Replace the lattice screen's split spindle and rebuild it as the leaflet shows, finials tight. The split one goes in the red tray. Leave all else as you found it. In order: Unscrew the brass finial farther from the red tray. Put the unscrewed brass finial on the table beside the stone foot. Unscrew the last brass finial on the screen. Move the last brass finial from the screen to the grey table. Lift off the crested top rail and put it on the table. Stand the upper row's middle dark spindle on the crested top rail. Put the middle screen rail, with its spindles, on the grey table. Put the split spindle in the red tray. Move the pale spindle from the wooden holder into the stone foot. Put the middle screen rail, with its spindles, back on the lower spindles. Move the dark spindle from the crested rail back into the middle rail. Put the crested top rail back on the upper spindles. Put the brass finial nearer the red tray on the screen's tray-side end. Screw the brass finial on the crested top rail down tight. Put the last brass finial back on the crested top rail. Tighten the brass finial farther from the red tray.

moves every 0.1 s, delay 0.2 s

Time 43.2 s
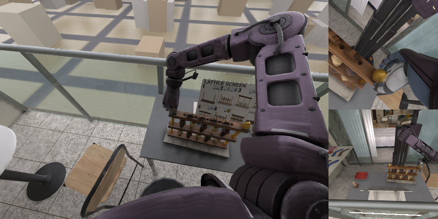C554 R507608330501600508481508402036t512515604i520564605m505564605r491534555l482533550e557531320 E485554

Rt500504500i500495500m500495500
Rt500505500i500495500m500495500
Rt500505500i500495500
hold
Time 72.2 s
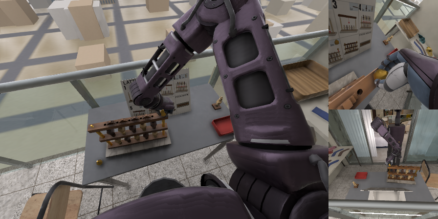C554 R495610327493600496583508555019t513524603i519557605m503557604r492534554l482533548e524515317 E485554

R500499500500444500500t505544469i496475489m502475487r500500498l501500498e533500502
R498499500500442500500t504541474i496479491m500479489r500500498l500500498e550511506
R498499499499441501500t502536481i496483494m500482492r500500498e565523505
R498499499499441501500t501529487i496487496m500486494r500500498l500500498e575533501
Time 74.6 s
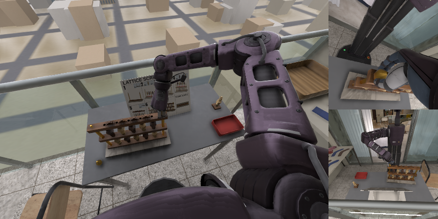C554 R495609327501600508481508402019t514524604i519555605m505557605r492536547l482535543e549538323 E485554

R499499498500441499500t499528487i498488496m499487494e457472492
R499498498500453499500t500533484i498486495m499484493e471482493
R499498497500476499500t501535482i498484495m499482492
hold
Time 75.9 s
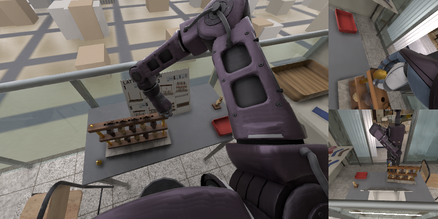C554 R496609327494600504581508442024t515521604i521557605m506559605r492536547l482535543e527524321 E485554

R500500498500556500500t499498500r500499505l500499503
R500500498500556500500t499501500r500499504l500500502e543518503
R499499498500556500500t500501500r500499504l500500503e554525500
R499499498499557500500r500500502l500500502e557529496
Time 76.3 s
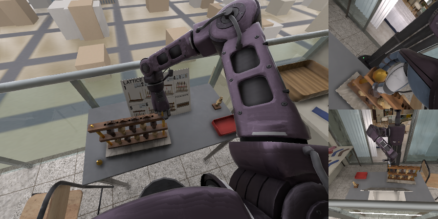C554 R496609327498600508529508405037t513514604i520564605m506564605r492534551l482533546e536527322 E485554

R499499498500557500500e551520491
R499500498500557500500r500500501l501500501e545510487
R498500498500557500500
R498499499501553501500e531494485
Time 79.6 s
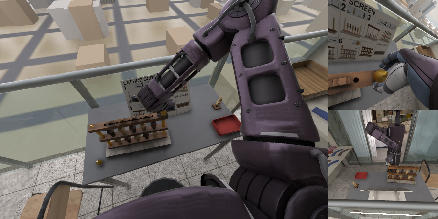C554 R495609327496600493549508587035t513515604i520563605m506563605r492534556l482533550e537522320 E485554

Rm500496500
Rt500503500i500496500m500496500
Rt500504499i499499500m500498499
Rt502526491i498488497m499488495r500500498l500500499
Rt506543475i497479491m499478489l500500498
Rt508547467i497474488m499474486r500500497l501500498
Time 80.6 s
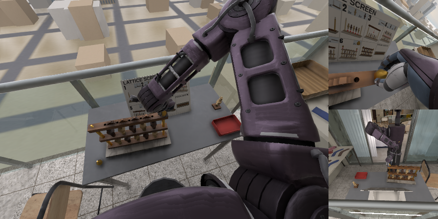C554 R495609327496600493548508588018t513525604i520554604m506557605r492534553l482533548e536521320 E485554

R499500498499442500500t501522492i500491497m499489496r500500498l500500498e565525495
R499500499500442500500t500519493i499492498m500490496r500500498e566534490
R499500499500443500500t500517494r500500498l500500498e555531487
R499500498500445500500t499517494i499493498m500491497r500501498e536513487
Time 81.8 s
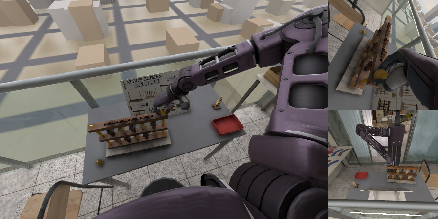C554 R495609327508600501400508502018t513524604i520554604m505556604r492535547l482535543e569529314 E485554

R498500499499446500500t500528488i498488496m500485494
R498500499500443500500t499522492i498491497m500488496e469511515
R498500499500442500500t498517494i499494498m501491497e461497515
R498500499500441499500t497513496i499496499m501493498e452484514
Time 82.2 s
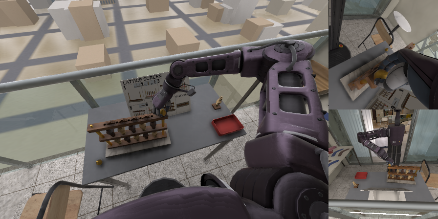C554 R495609327506600505422508438018t514524604i520554605m504556605r491536547l482535543e567543318 E485554

R498500499500442499500t496511497i499497499m501494498e448474510
R498499499500441499500t497513496i499496499e445468505
R498499499500442499500t498520493i499493498m499490496e448467499
R498499499500443499500t499526490i499490497m499488495e451470495
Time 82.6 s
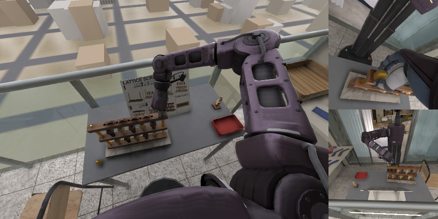C554 R496609327500600508495508400020t513522604i520554605m506556605r491536547l482535543e549538323 E485554

R498499498500442499500t500530487i498487496m499485494e459474492
R498499498500456499500t500533485i498485495m499483493
R498499497500479499500t500532486e488493497
Rt500530487i498487495m500484493
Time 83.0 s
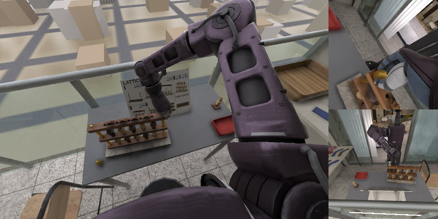C554 R496609327494600506570508429019t513523604i520554605m505556605r491536547l482535543e530526321 E485554

Rt499526489i497489496m501486494
Rt498520493i498493498m500490496
Rt499510497i499497499m499495498
Rt501500500i501500500m499500500
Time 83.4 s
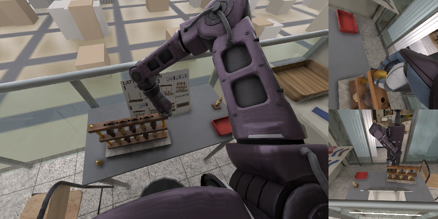C554 R496609327493600504582508443019t513523604i521553605m506556605r491536547l482535543e527524320 E485554

R498500497500502500500t500498500i501502500m499502500
R498500497500504500500t500496500i500504500m499504500
R499499497500518499500t499492500i499508500m500508500r500500501l500500501
R499499498500539499500t499492500i499509500m501506500r500499503l500499502e513504502
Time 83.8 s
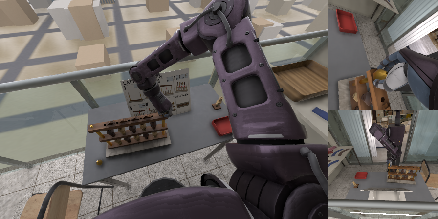C554 R496609327493600504582508443022t514522604i522555605m505558605r491536547l482535543e527524321 E485554

R499500499500553500500t499496500i499505500m501502500r501497504l500498505
R500500498500557500500r500499505l500499503e535511503
R500500497500558500500e548520503
R499499498500558500500r500500503l501500501e555526500
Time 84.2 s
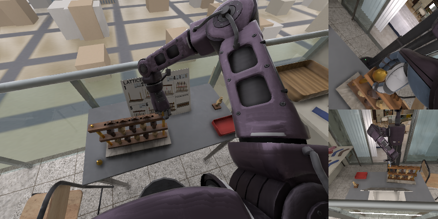C554 R496609327497600507536508407037t513514604i521564605m505564605r492534550l482533546e533526322 E485554

R499499498500559500500r500500502e557528495
R499500498500558500500r500500502l500500501e551519490
R498499498500558500500r500500502l500500501e545508486
R498499499501558500500l500500501
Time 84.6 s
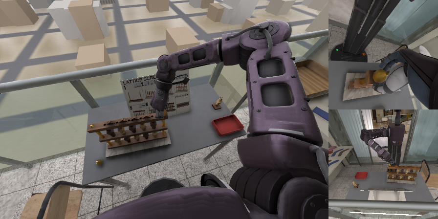C554 R496609326504600507454508412036t512515604i520564605m505563605r492534554l482533547e553535321 E485554

R498499499501553501500l500500501e530493485
R498499498500544501500l500500501
R498499499500539501500l500500501
R498499500500536500500e495469494
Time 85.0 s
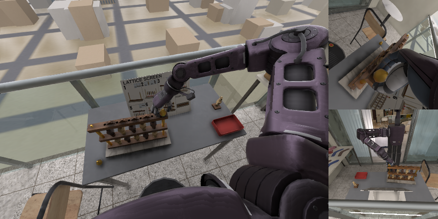C554 R495609327508600502405509471036t512515604i520564605m505563605r492534555l482533549e568535316 E485554

R498499498500533500500e497482496
R498500497500531500500l501500501e508507498
R499500499500530500500e517528499
R500500501500536500500
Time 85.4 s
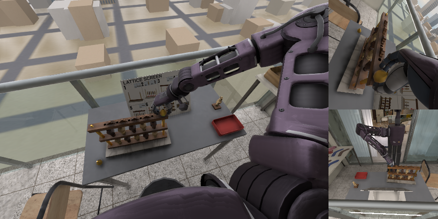C554 R495609326508600499402509515036t512515604i520564605m505563605r492534556l482533549e568526313 E485554

R500500501501545500500
R498499501501553500500
R497499501501557500500e474512515
R498500500500559500500e456489518
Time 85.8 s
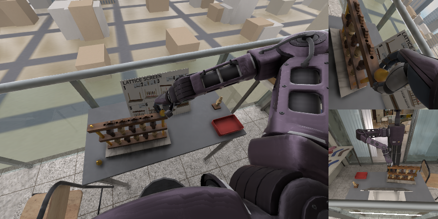C554 R495609326507600494423509563036t512515604i520564605m505563605r492534556l482533550e572537314 E485554

R499500499500558500500e439466515
R499499500500558499500e430454508
R500500500500559498500e426453498
R501499500501548498500e440462492
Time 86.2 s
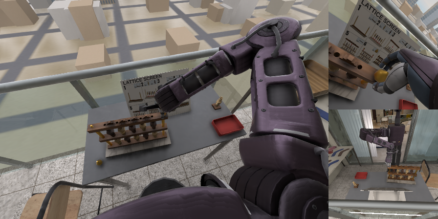C554 R495609327498600491505509599036t512515604i520564605m505563605r492534556l482533550e556533320 E485554

R501498499501526498500
R501498499500508499500
hold
hold
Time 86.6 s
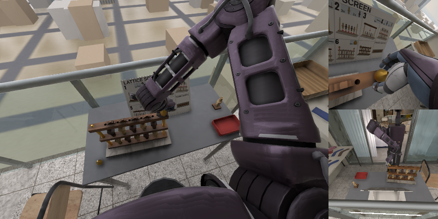C554 R495609327495600494556508582036t512515604i520564605m505563605r492534556l482533550e534519319 E485554

hold
Rt500505500i500496500m500495500
Ri500490500
Ri500496500m500495500
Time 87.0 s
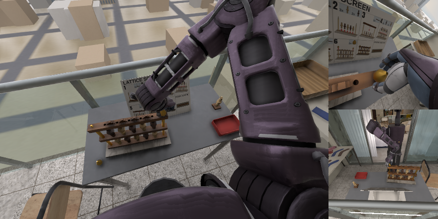C554 R495609327495600493556508582036t512515604i520564605m505563605r492534556l482533550e533519319 E485554

Rt500504500i500496500m500495500
Rt500504500i500497500
Rm500500499
Rt501507498i499497499m500495498
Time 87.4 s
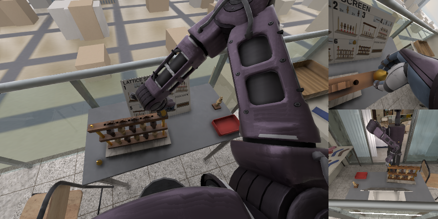C554 R495609327496600493556508582025t513520604i520557605m505558606r492534556l482533550e533519319 E485554

Rt503528489i498487496m499485494r500500498l500500498
Rt505537482i497482493m499480491
Rt504535483r500500497
R499499499500498500500m500480492l501500498
R499500499500479500500t503530487i498485495m500482493r500500498
R499500499500457500500t502526489i498487496m500484494r500500498l501500498e523494497
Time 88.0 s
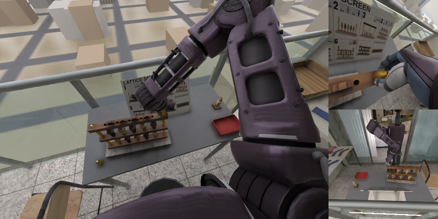C554 R495609327496600493556508583018t513524604i520554605m504556605r492534553l482533548e533519319 E485554

R498500498500444500500t501523492i499489497m500487495r500500498l500500498e544505499
R498500498500441500500t500520493i499492497m501489496r500500498l500500498e565526500
R499500498499442501500t500516495i499493498m501491497r500500498l500500498e574540495
R499500498500442501500t500512497i499496499m501492498r500500498e570543488
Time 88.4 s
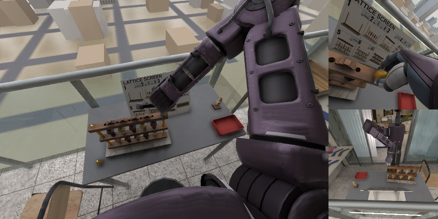C554 R495609327501600492497508600019t513523604i520554605m504556605r492533551l483533546e543519319 E485554

R499500498500442500500t499510497i499497499m501494498r500501498l500501498e551526485
R499501498500444500500t499512497i499496499m501493497
R499501498500453501500t499514496i499494498m500491496
R499500499499464501500t500519494i499492498m500489496r500501499l500501500e491474497
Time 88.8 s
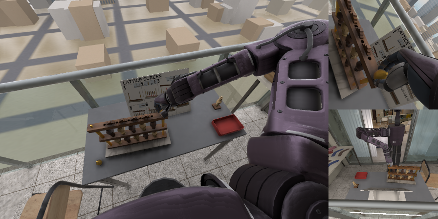C554 R495609326507600495424509564020t513523604i520555605m505556606r492534548l482534544e568532315 E485554

R499500499499471500500t502526490i498489497m499486495e486477500
R499500500500473500500t503528489i498488496m499485494l500501500e497499501
R498500500501470500500i498489496r499501499e512530503
R499500500500463501500t501526490i499491497m500487495e517549504
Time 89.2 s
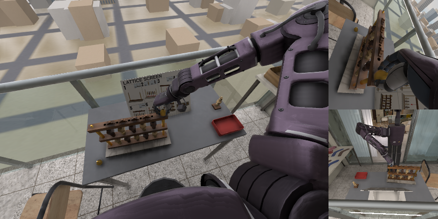C554 R495609326508600498402509518019t512522604i520553605m505555605r492535548l482535543e567524314 E485554

R500500500499458500500t500523492i499493498m501490496e507545506
R499500499500451500500t498519493i499494498m501491496r500501500
R499500499500445500500t498516495i499494498m501492497
R499500499500441500500t497514496i499496499m500493498e468508515
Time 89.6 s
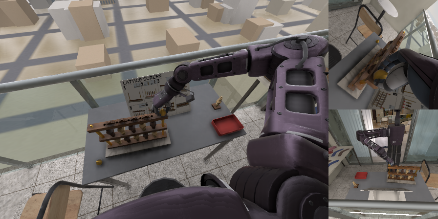C554 R495609327508600503407508464019t514523604i520554605m505555605r491536547l482535543e571539315 E485554

R499500499500440500500t498516496i499495499e458495516
R498500499500440499500t498517495m500492497e452480513
R498500499500440499500e446474510
R498500500500440499500t497516495e447470504
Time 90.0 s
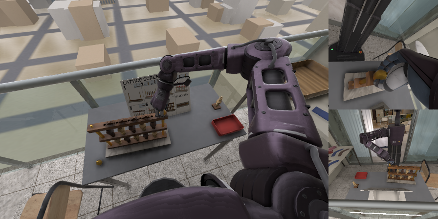C554 R495609327502600508465508407020t513522604i520554605m505555605r491536547l482535543e559543321 E485554

R498499499500441499500e447469499
R498500499501441499500t497517495i499494498e451469494
R498500499501442499500t497519494i499493498m500491497e459475492
R498499499500460499500t497520493i499492497m500490496
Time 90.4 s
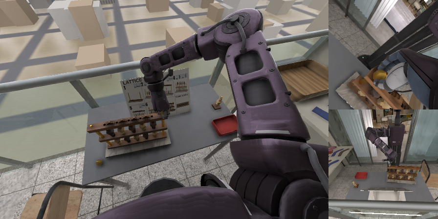C554 R495609327495600506547508412020t514522604i520554605m505556605r491536547l482535543e537531323 E485554

R498499498500481499500t497521493i498491497m499489496
R498500498t497520493i498491497
Rt498521492m499488495
Rt499518494i499492498m500489496
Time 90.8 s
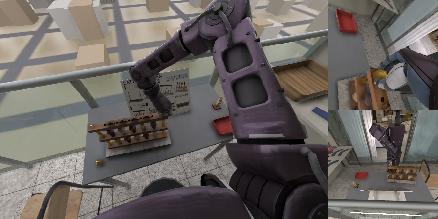C554 R496609327493600504582508443020t513523604i520554605m505556605r491536547l482535543e528524321 E485554

Rt499508498i500497499m500495499
R498500497501501500500t500499500i500501500m500501500e498498499
R498500497501502500500t500497500i500503500m500503500
R498500498500505499500t499495500i499505500m500505500
R499500498500522499500t499493500i499507500m500507500r500498502l500498502
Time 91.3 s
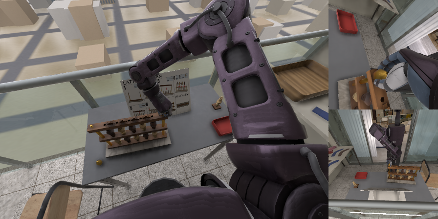C554 R496609327493600504582508443020t513523604i521555605m505557606r491536547l482535543e527524320 E485554

R500500498500543500500i499507500m500505500r500499503l500499502e516505503
R500499498500554500500t500497500r500498506l500498504
R499499499500557500500i500501500m500500499l500500503e538514504
R499499498500558500500r500500503l500500502e551523503
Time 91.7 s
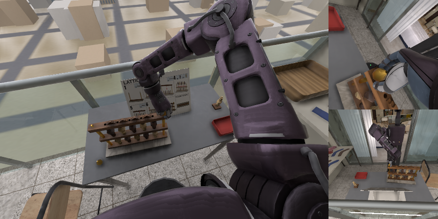C554 R496609327494600506567508426033t513517604i520562605m505563606r492535548l482534544e531525321 E485554

R500500498500558500500r500500502l500500501e556526499
R500500498500557500500r500500502l500500501e555525494
R499499498500557500500e550517489
R498499498500558500500l501500501
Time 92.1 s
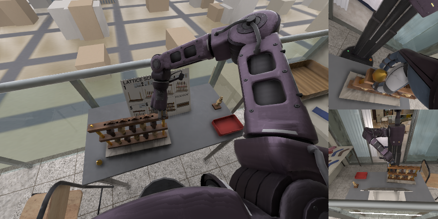C554 R495609327501600508490508401036t513515604i520564605m505564605r492534553l481534547e549532322 E485554

R498499499500557500500l501499502e534495485
R498499499500552501500e527492486
R498499498501543501500
R498500499501538500500
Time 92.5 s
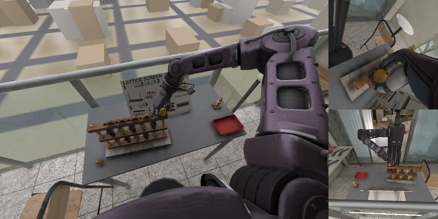C554 R495609327508600504414509451036t513515604i520564605m505564605r492534555l482533549e566535317 E485554

R498500499500534500500
R499499498499530500500e493478496
R499499498499528500500e508501497
R500500500500527500500
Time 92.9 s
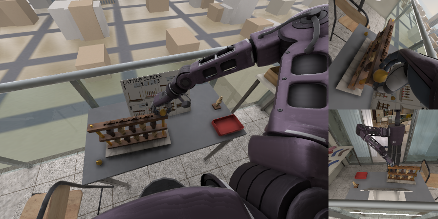C554 R495609327508600500400508506036t513515604i520564605m505564605r492534555l482533550e566525314 E485554

R500500501501532500500
R499499501501544500500
R498499501501553500500
R498499501501557500500e477514515
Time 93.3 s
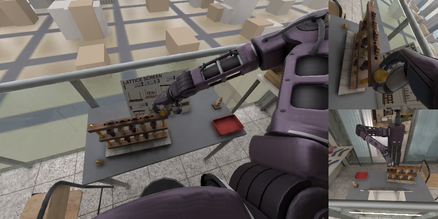C554 R495609326508600496409509540036t513515604i520564605m505564605r492534555l482533550e570529313 E485554

R498500500500558500500e461499517
R498500499500558500500e445478515
R499500499500558499500e432462508
R500499500500559498500e426454498
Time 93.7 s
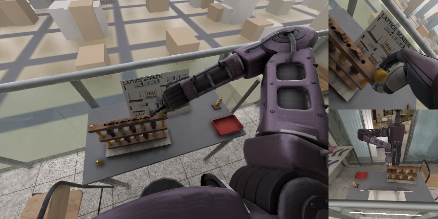C554 R495609327503600492461508592036t513515604i520564605m505564605r492534555l482533550e562535319 E485554

R500499500501551498500e437462492
R500498499501528499500e466480493
R501499499500510499500
hold
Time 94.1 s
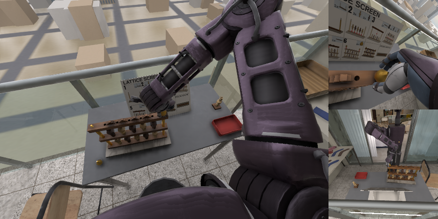C554 R495609327496600493548508587036t513515604i520564605m505564605r492534555l482533550e536519319 E485554

hold
Rt500505500i500496500m500491500
hold
Ri500495500m500496500
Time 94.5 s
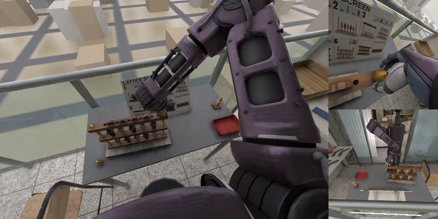C554 R495609327496600493556508583036t513515604i520564605m505564605r492534555l482533550e532518319 E485554

Rt500504500i500496500m500501500
Ri500496500
Rt500503500i500496500
Rt500505499i500498500m500497499
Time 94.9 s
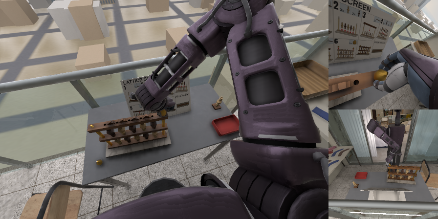C554 R495609327496600493556508583026t513520604i520559605m505559605r492534555l482533550e532518319 E485554

Rt502524491i498489496m500487495r500500498l500500498
Rt503530487i498485495m500484494
Rt503529487r500500497l501500498
R500499499500491500500t504533484i498483494m499483493l501501498
R500499500500469500500t504534483m499482492r500500498e516494497
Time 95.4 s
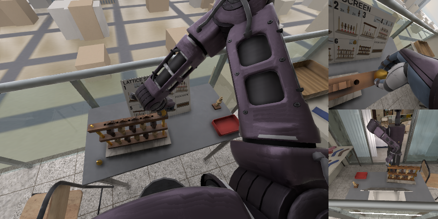C554 R495609327496600493556508583019t513524604i520555605m505557604r492534554l482533548e532518319 E485554

R500499499500450500500t503533484r500500498l500500498e535499498
R499499498500442500500i498485494m501484493r500500498l500500498e561519502
R499499499499442501500t502530486i498486495m501485494r500500498e574537499
R500499499500441501500t502528488i498488496m500487495r500500498l500500498e575542491
